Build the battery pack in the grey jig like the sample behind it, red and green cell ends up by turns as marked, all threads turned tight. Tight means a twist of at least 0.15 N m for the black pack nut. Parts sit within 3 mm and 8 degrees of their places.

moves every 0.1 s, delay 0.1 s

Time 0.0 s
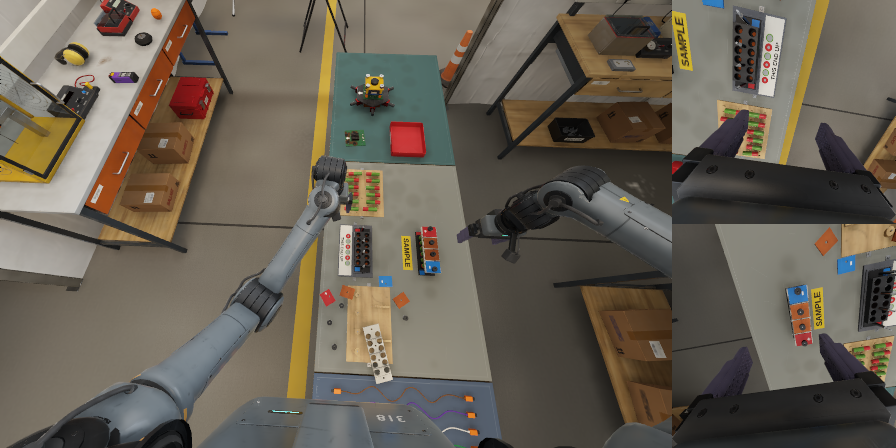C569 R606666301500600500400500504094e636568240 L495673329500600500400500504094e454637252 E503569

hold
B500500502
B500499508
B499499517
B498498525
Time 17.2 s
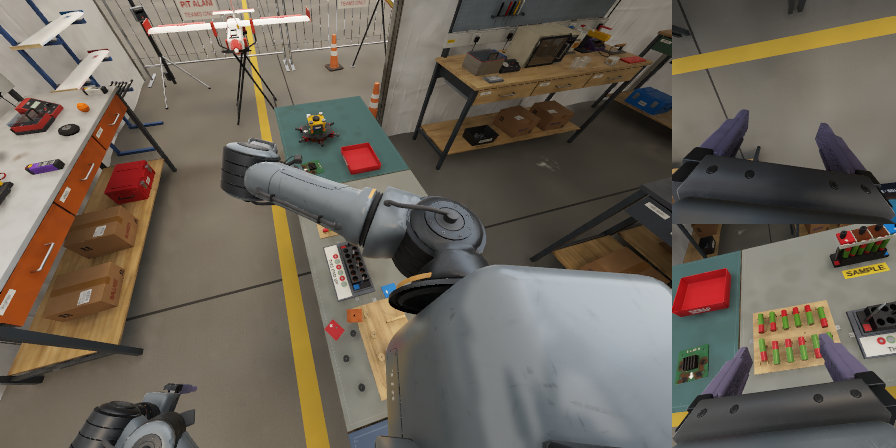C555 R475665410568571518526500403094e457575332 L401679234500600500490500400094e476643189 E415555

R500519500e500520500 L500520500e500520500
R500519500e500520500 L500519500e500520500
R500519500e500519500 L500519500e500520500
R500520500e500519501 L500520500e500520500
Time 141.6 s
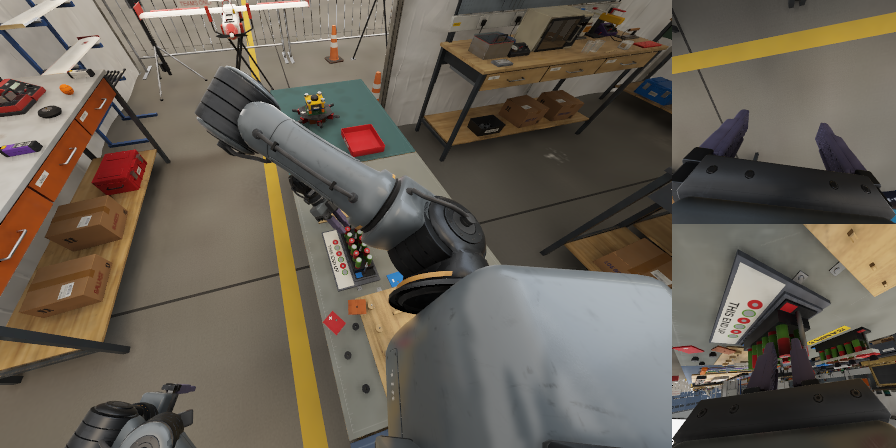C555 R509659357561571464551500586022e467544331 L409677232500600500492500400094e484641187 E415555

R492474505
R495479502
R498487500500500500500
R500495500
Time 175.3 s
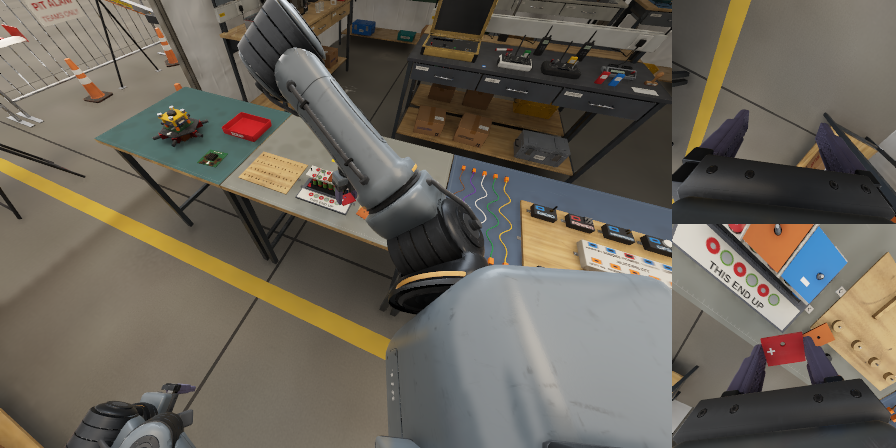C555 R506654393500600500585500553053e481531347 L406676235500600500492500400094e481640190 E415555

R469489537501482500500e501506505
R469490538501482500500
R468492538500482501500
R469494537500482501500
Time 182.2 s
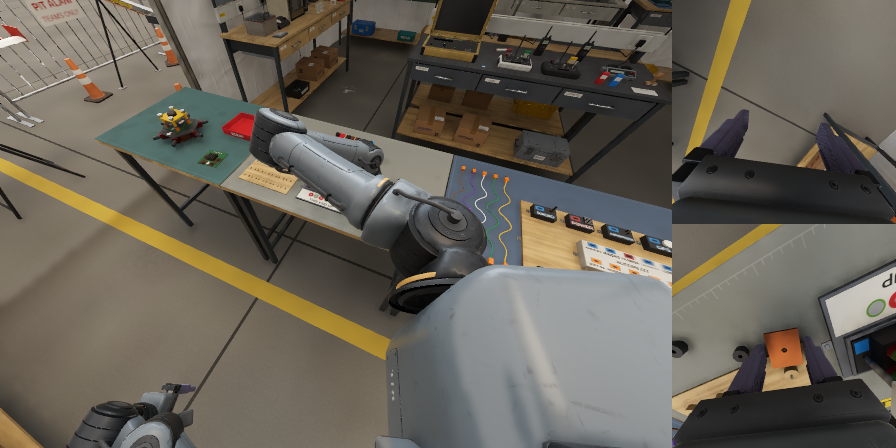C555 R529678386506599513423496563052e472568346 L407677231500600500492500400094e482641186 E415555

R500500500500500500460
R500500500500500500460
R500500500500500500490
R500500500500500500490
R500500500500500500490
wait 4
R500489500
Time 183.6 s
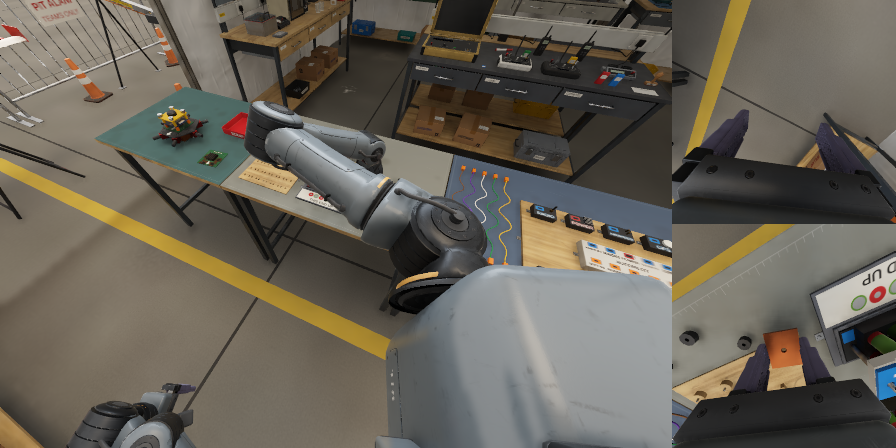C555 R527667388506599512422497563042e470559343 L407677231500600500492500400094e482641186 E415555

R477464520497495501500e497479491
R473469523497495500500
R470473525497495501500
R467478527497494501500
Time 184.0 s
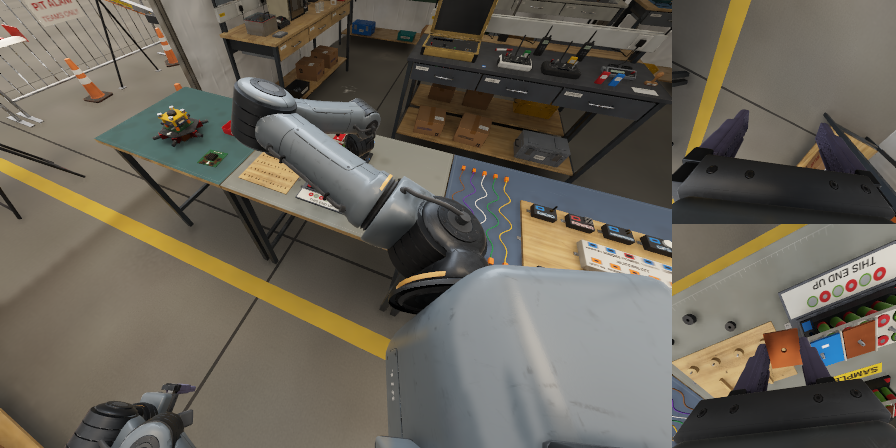C555 R515650400504600509418498557042e469549344 L406676235500600500492500400094e481640190 E415555

R466483529497493501500
R464489530497493501500
R463496530497493502500
R465506529497493502500
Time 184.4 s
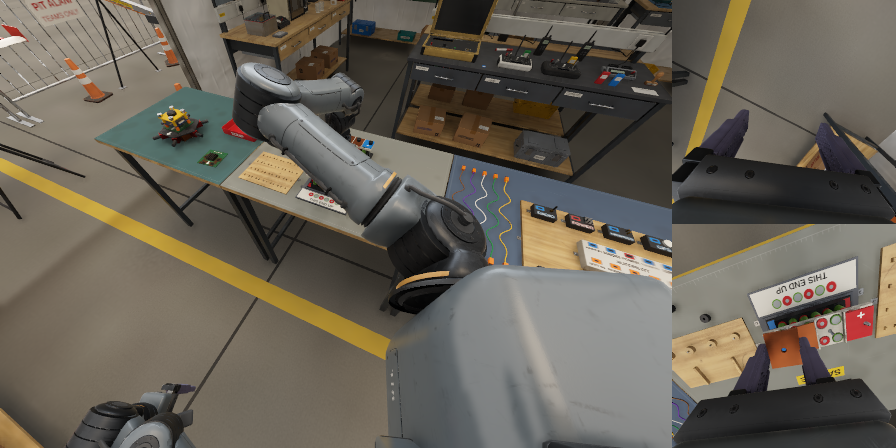C555 R500644413502600504412500548042e473547348 L405676235500600500492500400094e481640190 E415555

R470515525497494502500
R480518517498496501500
R490517509500498501500
R496511503
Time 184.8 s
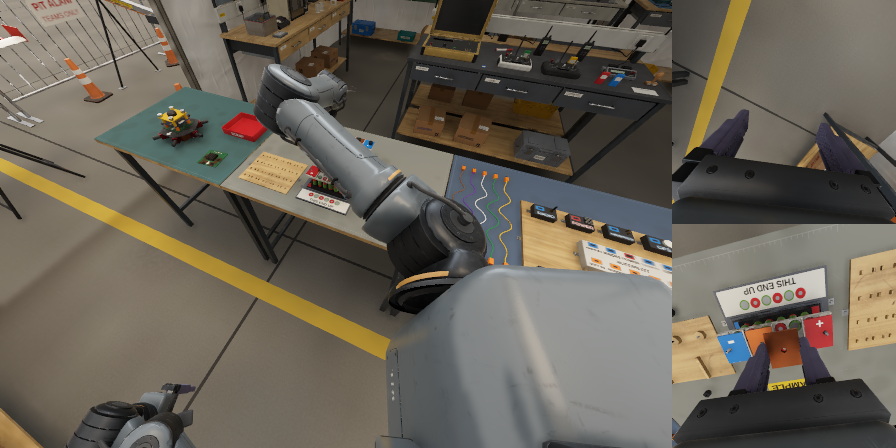C555 R489650423500600500409500541042e478553355 L406676235500600500492500400094e481640190 E415555

R499505501
hold
R500501500
hold
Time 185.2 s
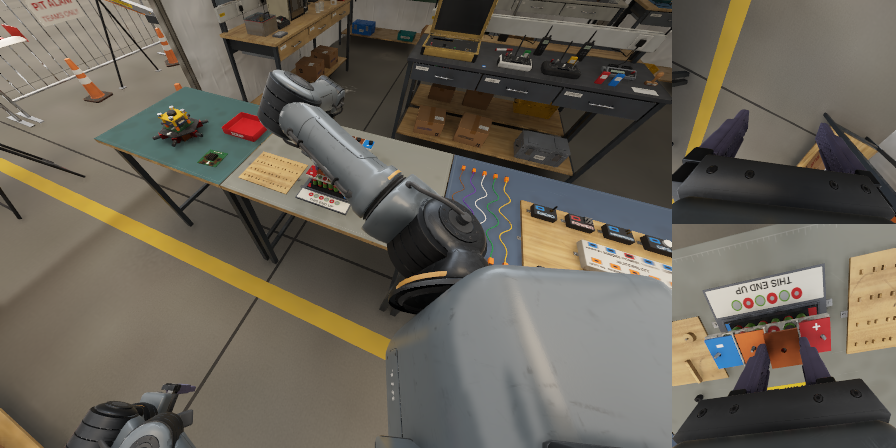C555 R488652423500600500409500541042e478553355 L406676235500600500492500400094e481640190 E415555

hold
hold
R500502500499499500500
R500505500
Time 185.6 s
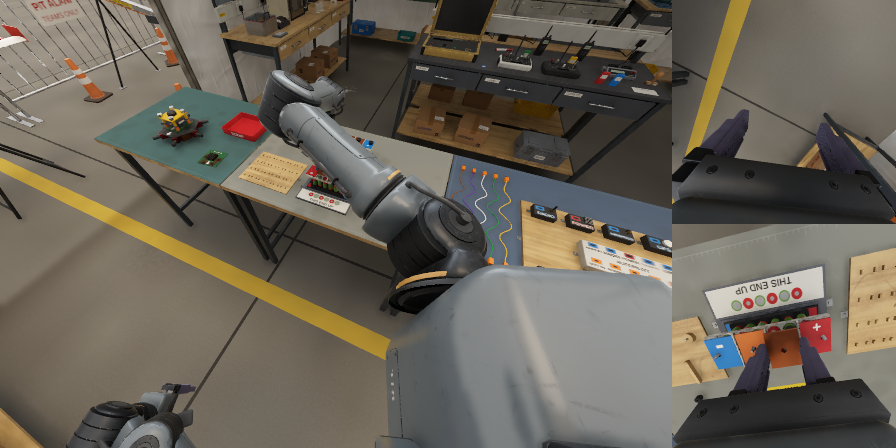C555 R488653423500600500409500541042e478554355 L405676235500600500492500400094e481640190 E415555

R500506500
R500506500e502500502
R500506500
R500507501
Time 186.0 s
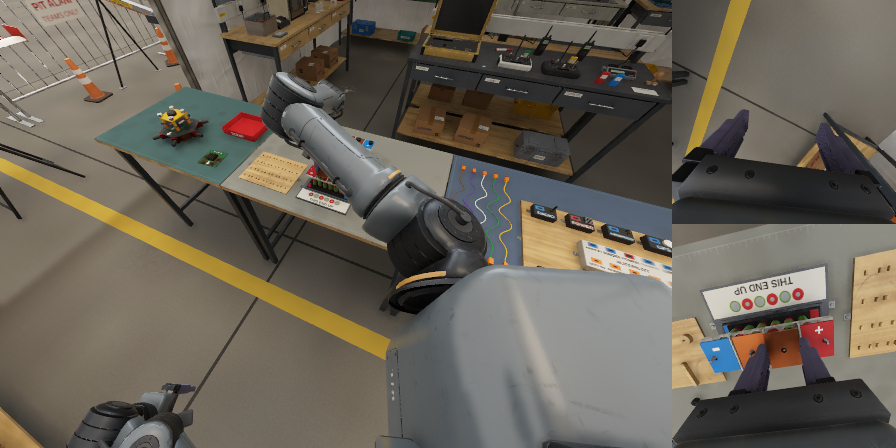C555 R489657420500600499408500540042e480556353 L407677231500600500492500400094e482641186 E415555

hold
R500501500
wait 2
R500501500500500500510
R500501500500500500507
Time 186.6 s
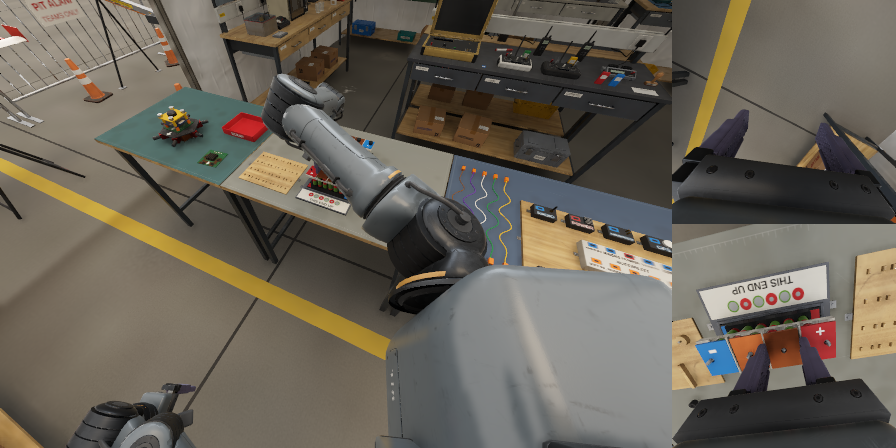C555 R489658420500600499408500540042e480557353 L407677231500600500492500400094e482641186 E415555

hold
hold
hold
hold
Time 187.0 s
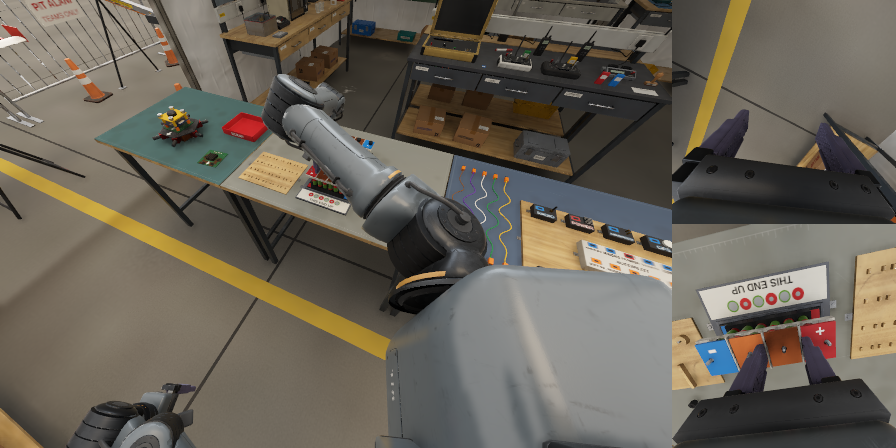C555 R489658420500600500408500540050e480557353 L407677231500600500492500400094e482641186 E415555

R501494498
R503483497
R511476490500498500500
R524477479500495500500
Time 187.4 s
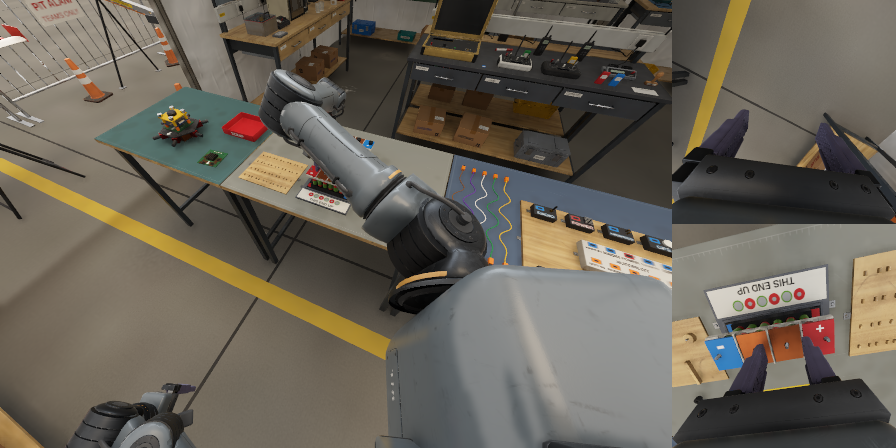C555 R491652418500600500408500539049e479553351 L407677231500600500492500400094e482641186 E415555

R534485471500494500481
R537494467500494500500
R538501466499493499500e491502491
R539507467499493499500e495501495
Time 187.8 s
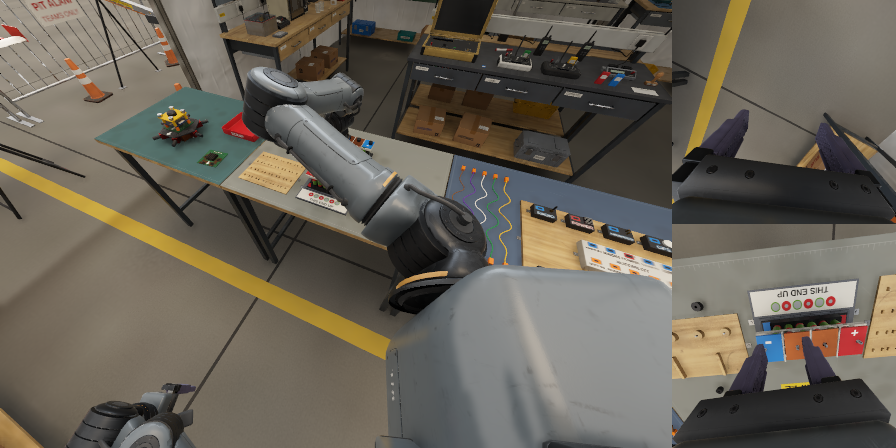C555 R507648404500600500405500530049e473551345 L407677231500600500492500400094e482641186 E415555

R538512467500494500500e501497500
R537517468500494500500e502500503
R535521469499494500500e504509508
R533524470499494500500e504516510
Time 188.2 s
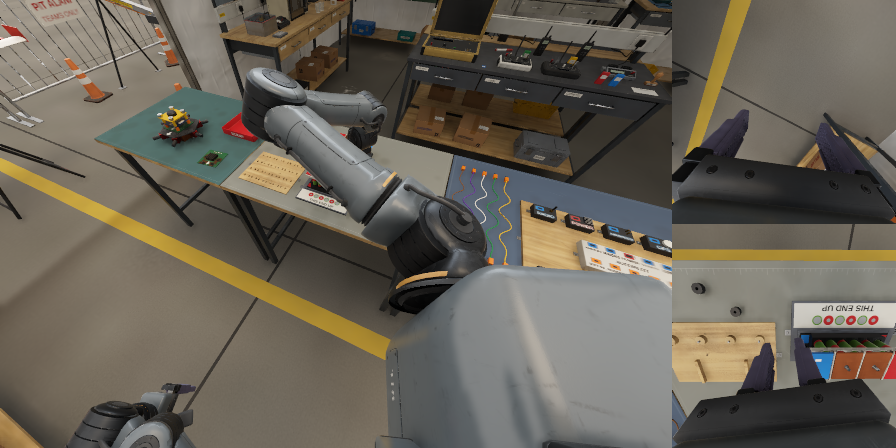C555 R523655390499600500402499521030e475553346 L407677231500600500492500400094e482641186 E415555

R532528472500494500500e504525511
R530532475500495499500e506529512
R524529479500496499500
R516521485500497500500
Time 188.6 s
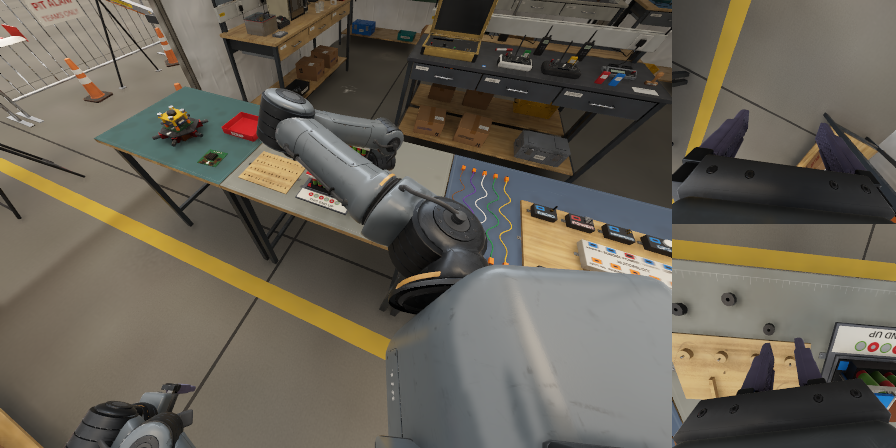C555 R535666382500600500401500513030e476562355 L406676234500600500492500400094e481640190 E415555

R510513492
R505506496
hold
R500501500
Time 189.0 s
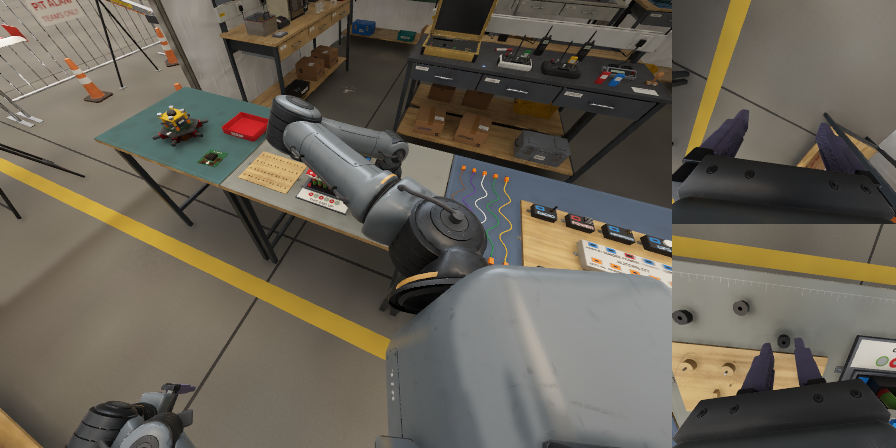C555 R538670379500600500401500512030e478564357 L405676235500600500492500400094e481640190 E415555

hold
hold
R500500500500499500500
hold
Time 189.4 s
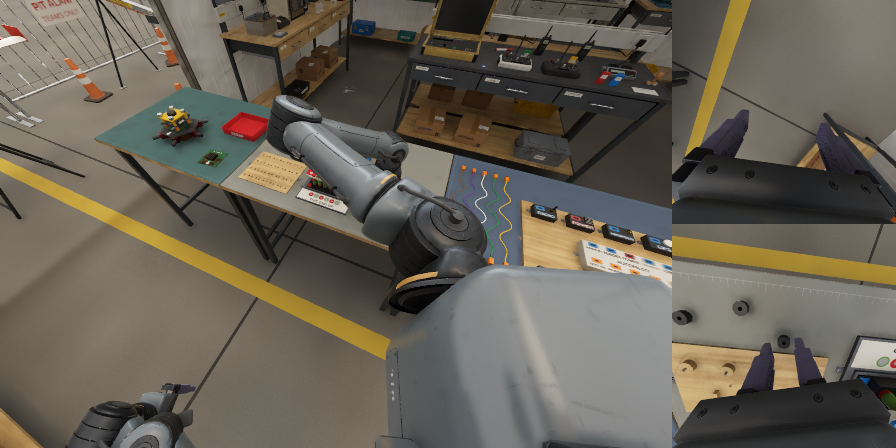C555 R538670380500600500401500511030e478564357 L405676235500600500492500400094e481640190 E415555

R500500500500500500500
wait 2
R500507499
R500515499
R500516499
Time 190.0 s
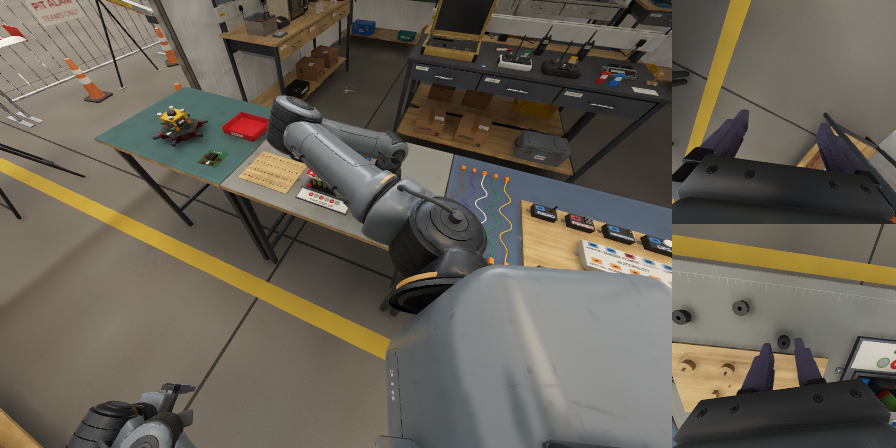C555 R538672379500600500401500511030e479566358 L405676235500600500492500400094e481640190 E415555

R499513500
R500507500
hold
hold
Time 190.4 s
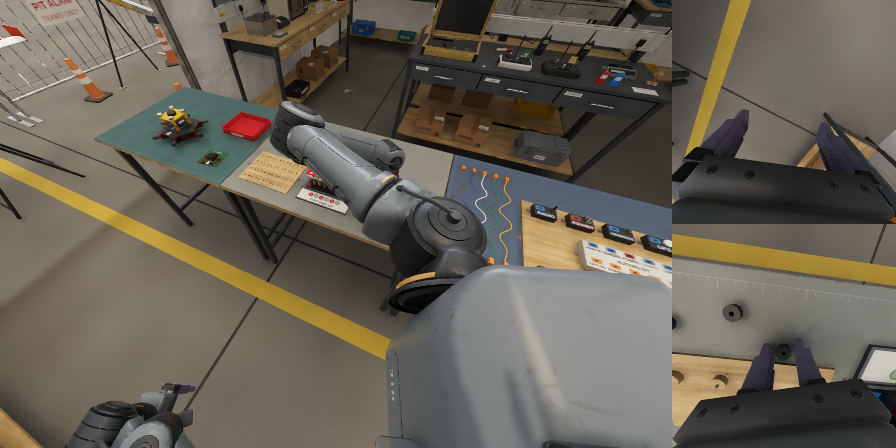C555 R538677379500600500401500511030e480568358 L405676235500600500492500400094e481640190 E415555

R500500500500500500469
hold
hold
hold
hold
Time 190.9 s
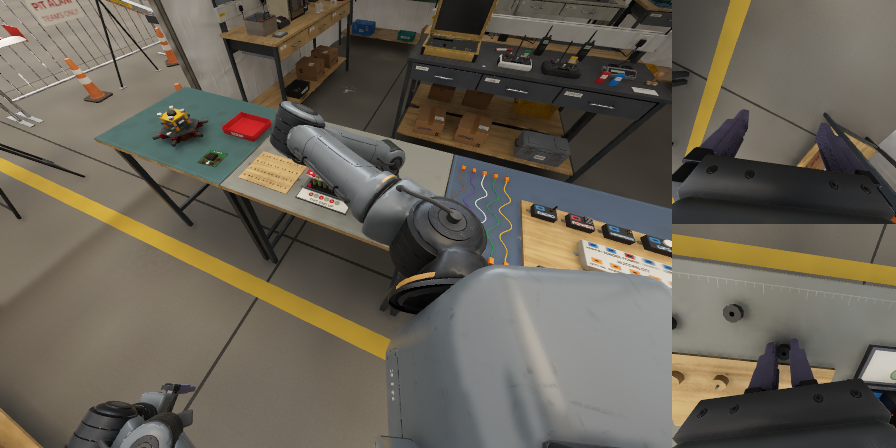C555 R538677379500600500401500511019e479568358 L405676235500600500492500400094e481640190 E415555

hold
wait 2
R500487500
R498474502
R488467510500499500500
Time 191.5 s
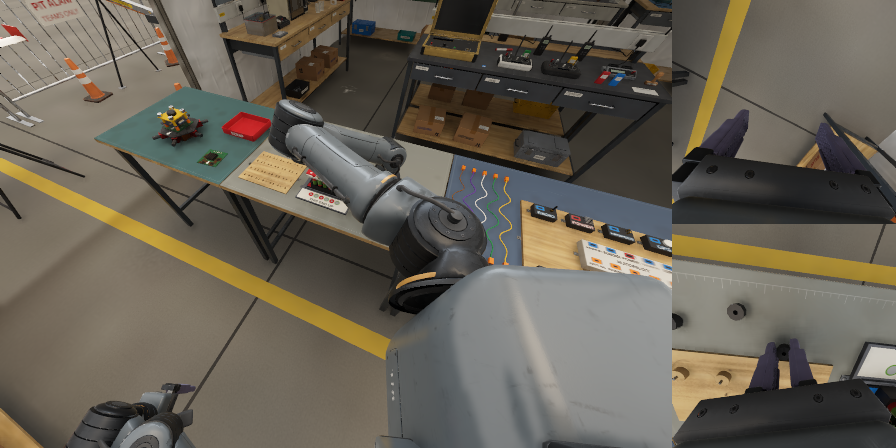C555 R537671379500600500401500511018e478565357 L406676235500600500492500400094e481640190 E415555

R477466518500498500500
R468469524500497500500
R464475528500496500500
R462479530500496500500
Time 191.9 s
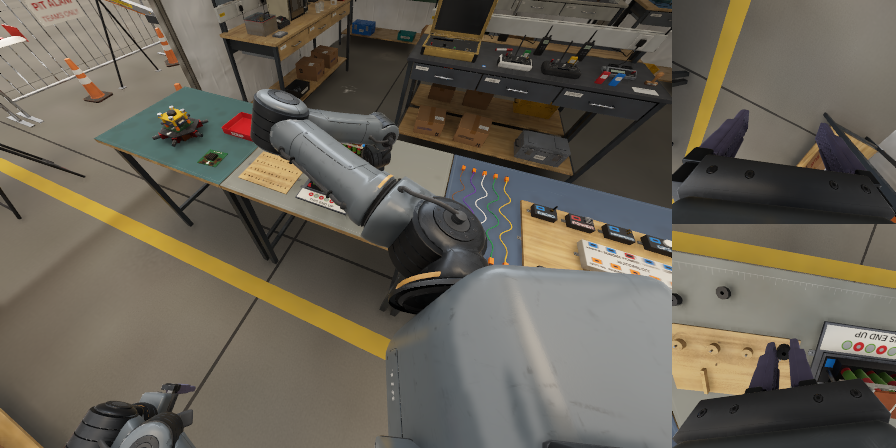C555 R525658389500600500400500507018e472557349 L405676235500600500492500400094e481640190 E415555

R462481531500496500500e495484491
R461482531500496500500
R460484531500496501500
R460486531500496501500
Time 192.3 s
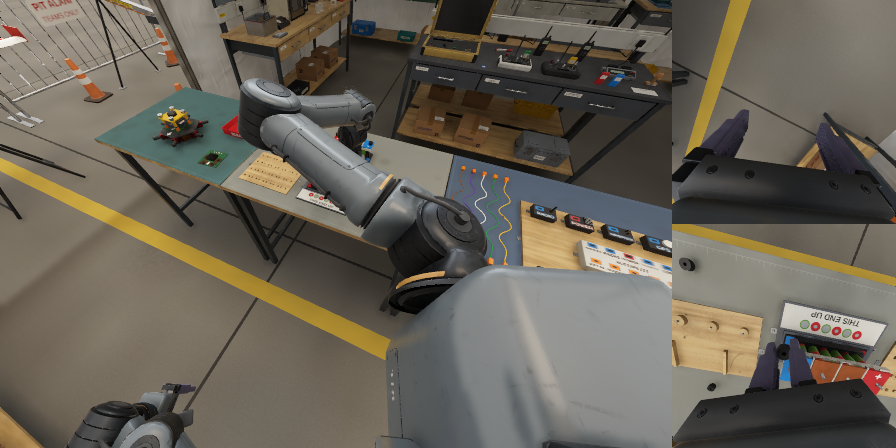C555 R508652400500600499400500500018e472553343 L407678231500600500492500400094e482641186 E415555

R460487532501496500500
R460489532501496500500
R460491532500496500500
R460494532500496501500
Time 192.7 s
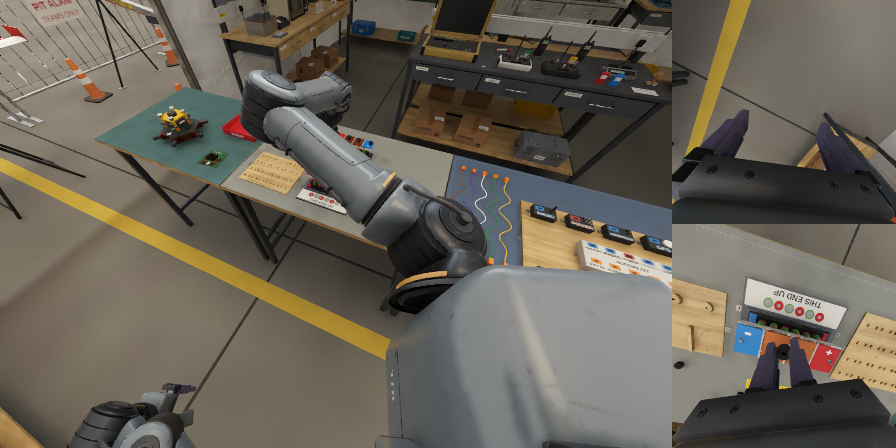C555 R491647414501600499400501494018e475552346 L407678231500600500492500400094e482641186 E415555

R461497531500496501500
R469499525e518503517
R478500517501496500500
R488501509501488501500
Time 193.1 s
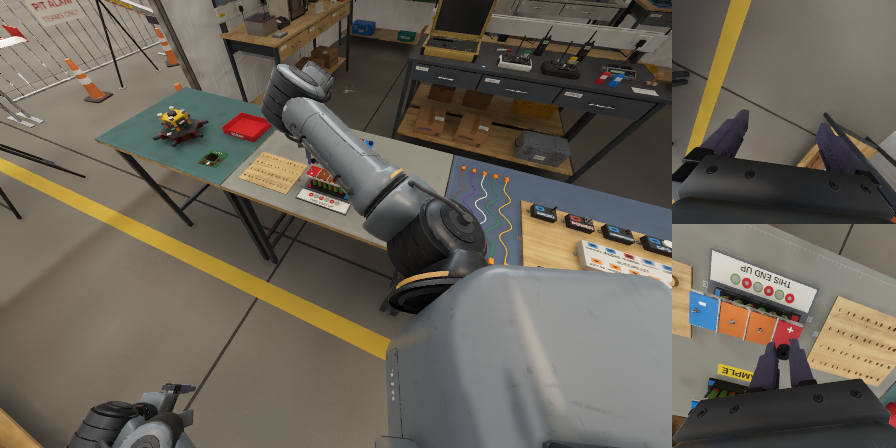C555 R477645425501600500401500489018e482554354 L407677231500600500492500400094e482641186 E415555

R496502503500480501500
R500505500500486500500
R501509500500495500500
R500508500
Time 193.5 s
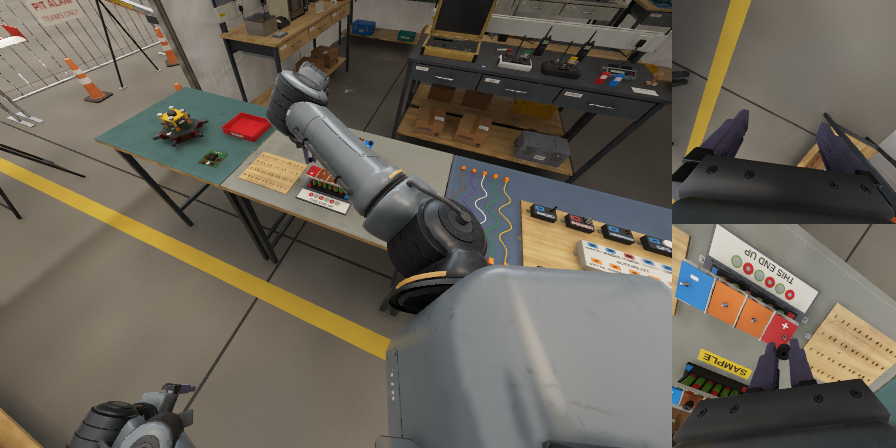C555 R476648425500600500405500470018e482557355 L407677231500600500492500400094e482641186 E415555

hold
R500501500
hold
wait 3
R500507500
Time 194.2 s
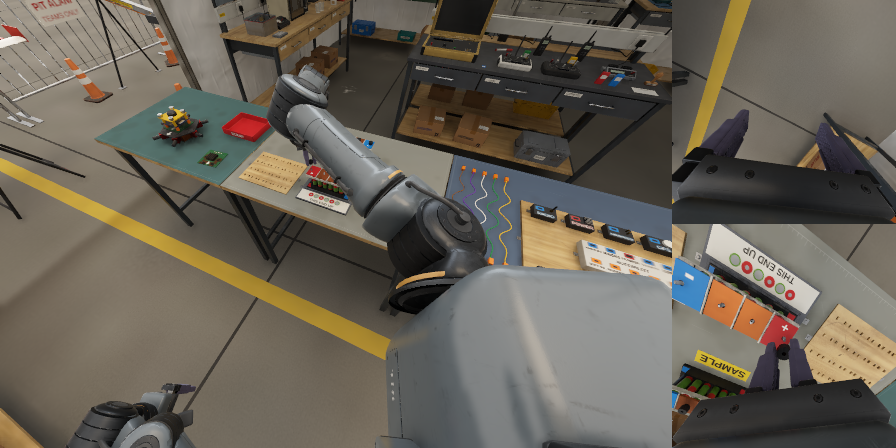C555 R476649425500600500405500470018e482557355 L407677231500600500492500400094e482641186 E415555

R500513500
R500514499500500499500
R500511500
R499508500
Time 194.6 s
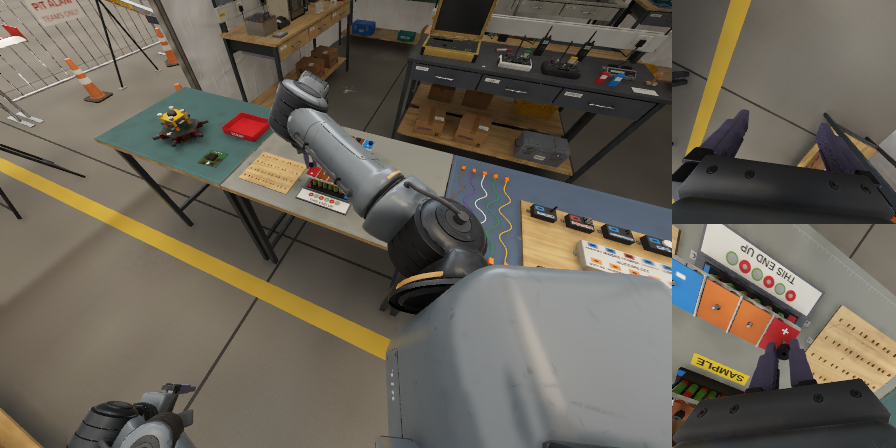C555 R476654425501600500405501470018e482561355 L407677231500600500492500400094e482641186 E415555

R500506500
hold
hold
hold
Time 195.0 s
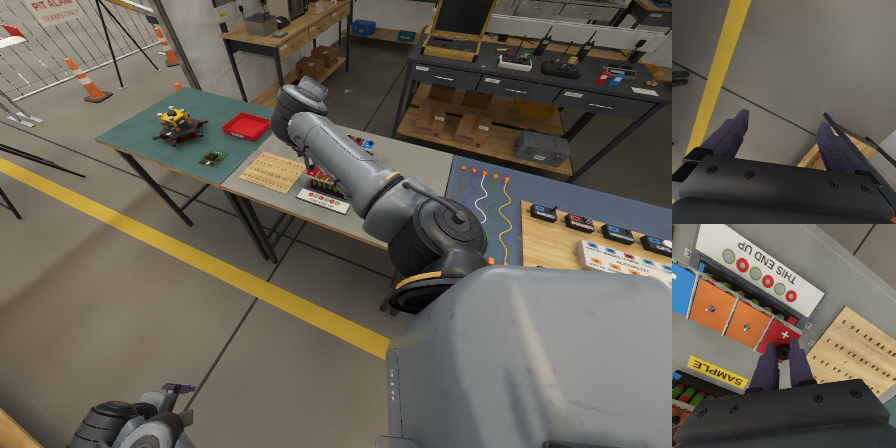C555 R476656425501600500405500470018e482562355 L407677231500600500492500400094e482641186 E415555

R500502500
R500505500500504500500
R500504500500522500500
R500502500500541500500e505487502
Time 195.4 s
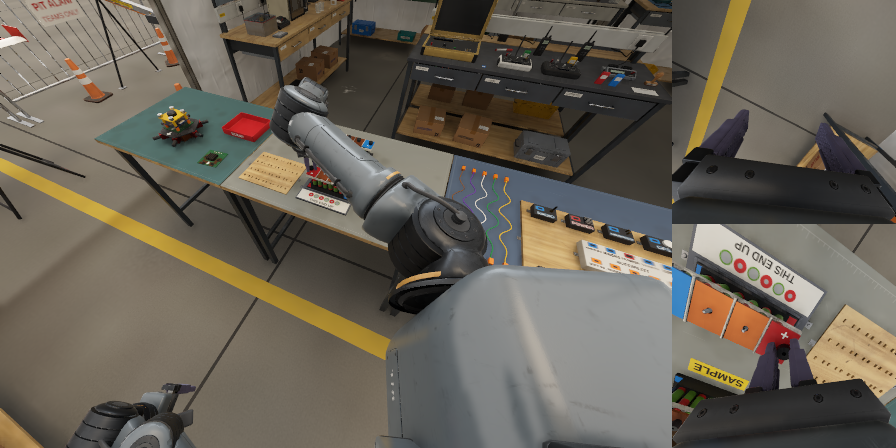C555 R476657425500600500401500484018e483562356 L407677231500600500492500400094e482641186 E415555

R500502500500550500500
R500502500500552500500
R500502500501552500500
R500502500501552500500
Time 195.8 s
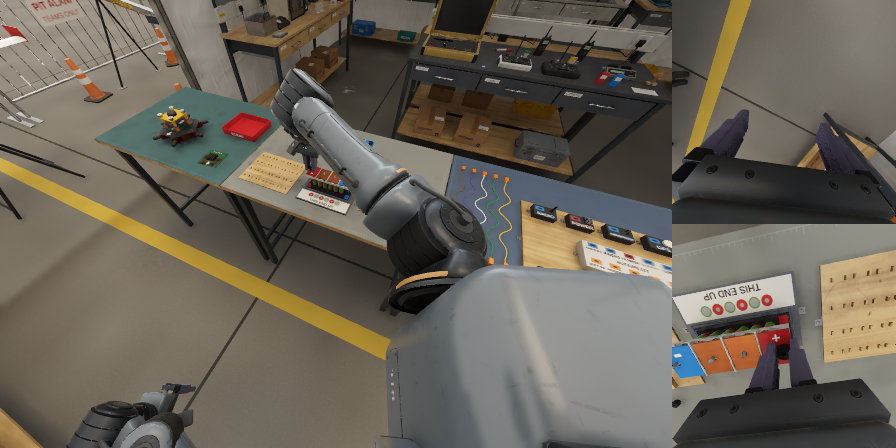C555 R476657425500600500417500557018e485555356 L407677231500600500492500400094e482641186 E415555

R500502500500552500500e511485504
R500502500500552500500
R501502500500552500500
R501502500500552500500
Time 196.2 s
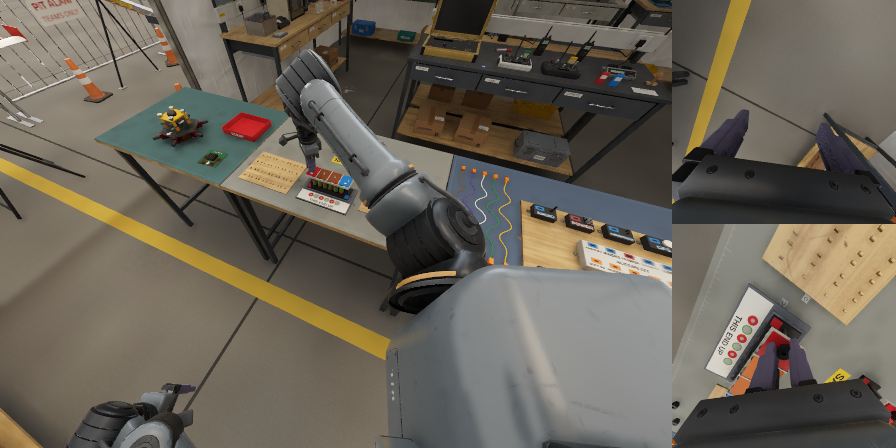C555 R476656425500600500481500598018e490549358 L407677231500600500492500400094e482641186 E415555

R500502500501553500500
R500502500501553500500
R500502500500552500500e515491506
R501502499500552500500
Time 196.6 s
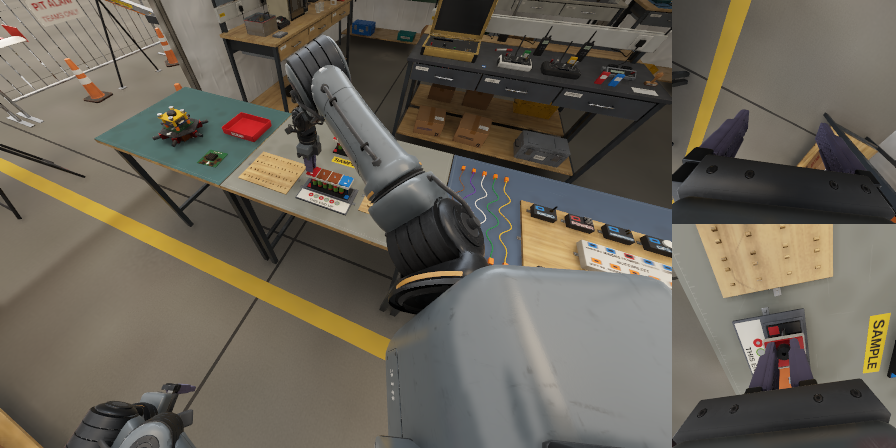C555 R476657426500600500557500582018e495544360 L407677231500600500492500400094e482641186 E415555

R500502499500552500500
R500502499500552500500
R500502499500552500500
R500502499500552500500e506500503
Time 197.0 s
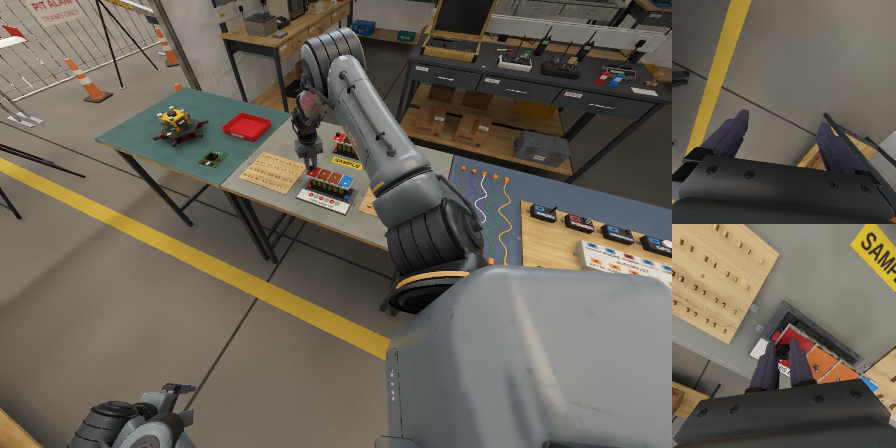C555 R476657426500600500598500518018e501543362 L407678231500600500492500400094e482641186 E415555

R500502499500552499500e501501500
R500502499500552499500e500501500
R500502499500552500500e499501500
R500502499500552500500e499501500
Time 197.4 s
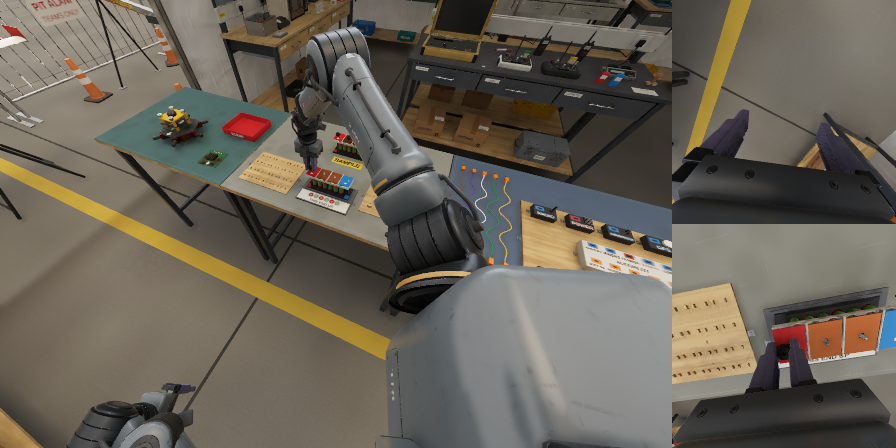C555 R476657426500600500582500443018e501542362 L407677231500600500492500400094e482641186 E415555

R500502499500552499500e500501500
R500502499500552500500e500501500
R500502499500552500500e500501500
R500502499500552499500e500501500
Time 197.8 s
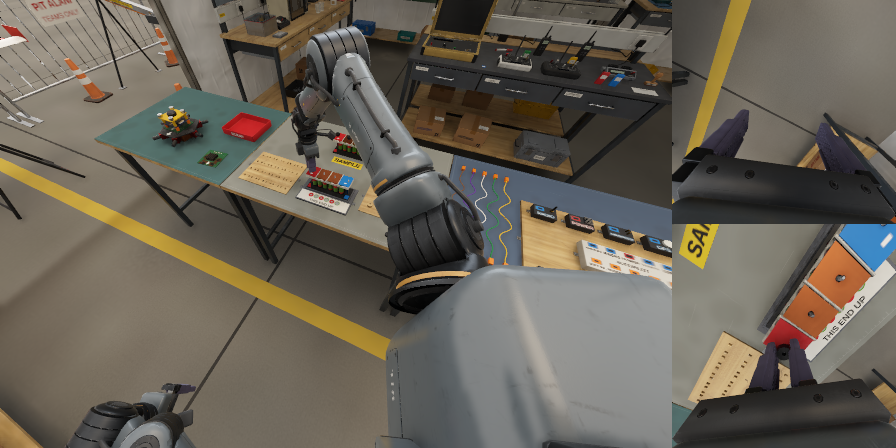C555 R476657426500600500528500404018e501542362 L407677231500600500492500400094e482641186 E415555

R500502500500552500500
R500502500500549500500
R500502500500531500500
hold
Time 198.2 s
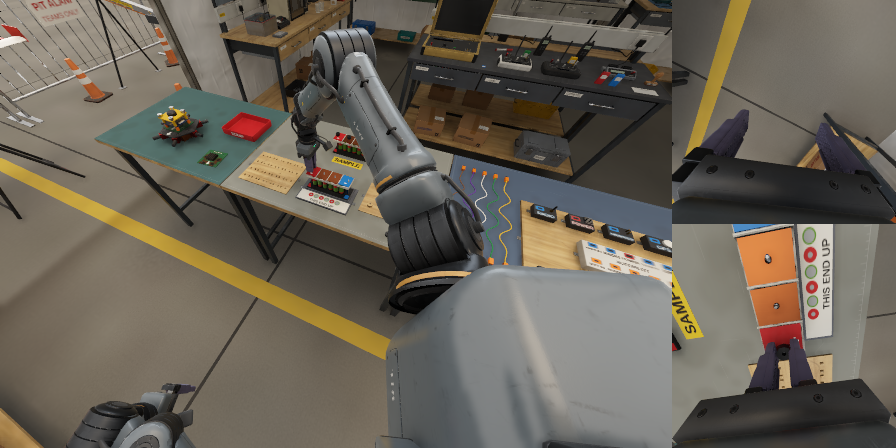C555 R476657426500600500455500411018e505542364 L407677231500600500492500400094e482641186 E415555

hold
hold
R500502500500500500510
R500502500500500500507
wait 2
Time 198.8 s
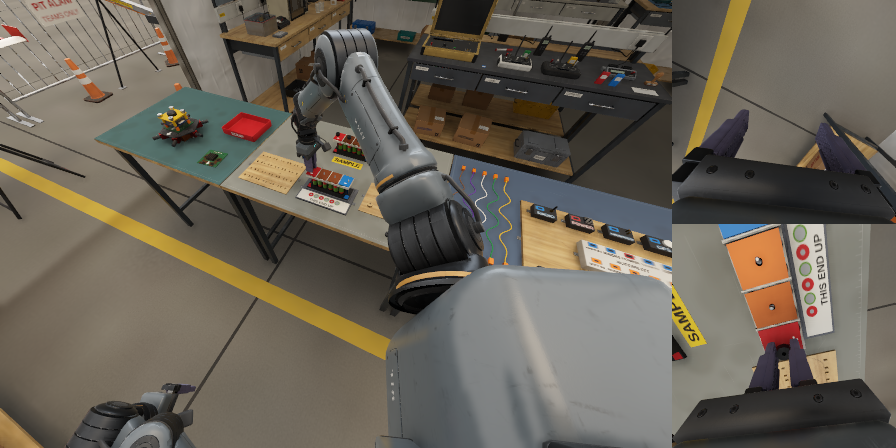C555 R476657426500600500454500411025e505543364 L407677231500600500492500400094e482641186 E415555

hold
hold
R499500500500489500500
R500500500500468500500
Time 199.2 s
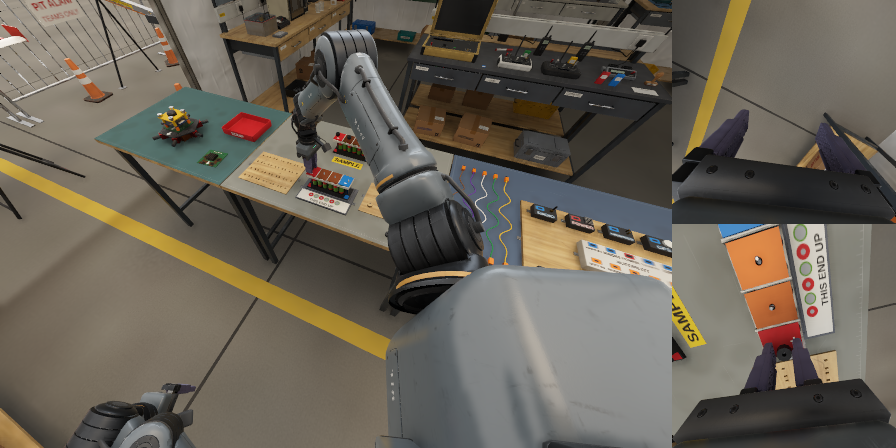C555 R476657426500600500460500408025e504543364 L407677231500600500492500400094e482641186 E415555

R500499500500453500500
R500500500500449500500
R500500500500449500500
R500500500500449500500
